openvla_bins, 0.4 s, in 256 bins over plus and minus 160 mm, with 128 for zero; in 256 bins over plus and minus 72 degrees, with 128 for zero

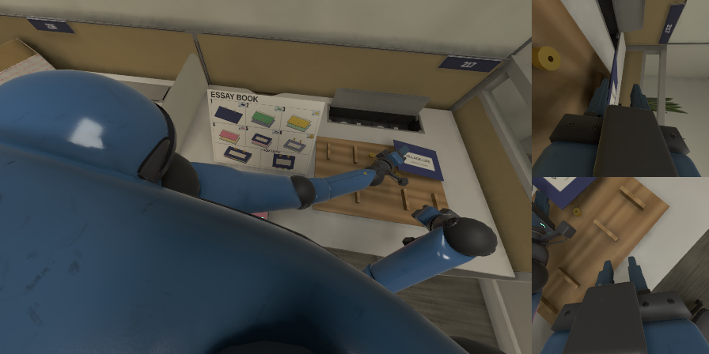R 503 133 567, 40 5 91, 65 68 -32, 29. L 558 -105 743, 77 -46 44, 29 -36 -88, 41. Base. Head 32 65. Camera 1457, 0 -42 -91

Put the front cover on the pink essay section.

128 128 128 128 128 128 79 128 128 128 128 128 128 0 128 128 128 128 128
